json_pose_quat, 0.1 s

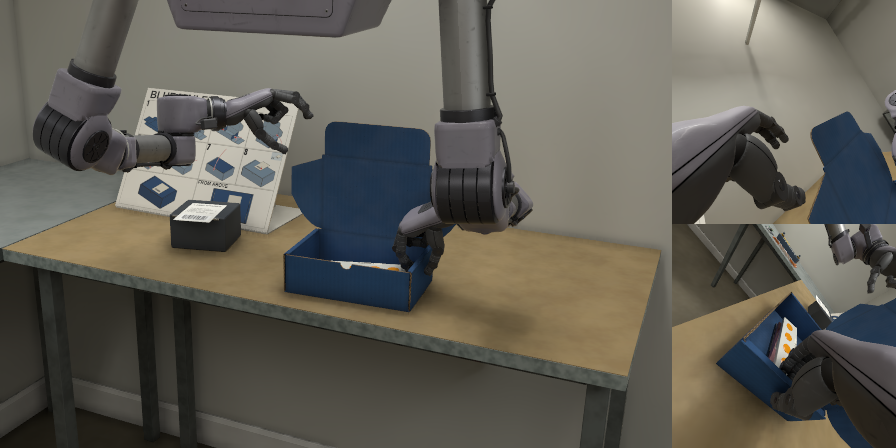R 336 -112 854, 21 3 -98, -2 100 3, 17, tips 15 31 124, 22 62 125, 5 64 125, -11 40 66, -27 38 60. L 410 168 1065, 39 -68 -62, -53 39 -76, 66, tips 15 -7 125, 24 -87 125, 5 -88 126, -11 -40 66, -27 -38 59. Base. Camera -1052 -482 1415, 88 34 -32, 36 -93 1
{"right": {"position": [0.336, -0.112, 0.854], "rotation": [0.104, -0.006, 0.994, 0.017], "gripper": 0.017, "thumb": [0.015, 0.031, 0.124], "index": [0.022, 0.062, 0.125], "middle": [0.005, 0.064, 0.125], "ring": [-0.011, 0.040, 0.066], "little": [-0.027, 0.038, 0.060]}, "left": {"position": [0.410, 0.168, 1.065], "rotation": [0.055, -0.345, 0.832, -0.432], "gripper": 0.066, "thumb": [0.015, -0.007, 0.125], "index": [0.024, -0.087, 0.125], "middle": [0.005, -0.088, 0.126], "ring": [-0.011, -0.040, 0.066], "little": [-0.027, -0.038, 0.059]}, "base": [0.000, 0.000, 0.000]}

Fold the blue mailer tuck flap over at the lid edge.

{"right": {"position": [0.336, -0.112, 0.848], "rotation": [0.105, -0.006, 0.994, 0.017], "gripper": 0.010, "thumb": [0.015, 0.035, 0.124], "index": [0.022, 0.057, 0.125], "middle": [0.005, 0.060, 0.125], "ring": [-0.011, 0.040, 0.067]}, "left": {"position": [0.410, 0.169, 1.065], "rotation": [0.056, -0.345, 0.832, -0.431], "middle": [0.005, -0.087, 0.126]}}
